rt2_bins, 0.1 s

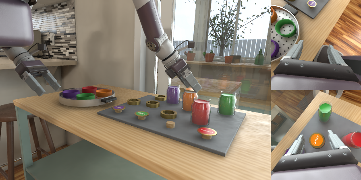R 626 -376 111, 40 -53 -75, -80 -60 1, 76. L 320 79 94, 21 -64 -73, -95 -32 1, 79. Base. Camera -83 -546 245, 83 51 -22, 52 -85 2

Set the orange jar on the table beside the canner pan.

0 128 128 117 128 128 128 48 128 128 128 128 128 128 41 128 128 128
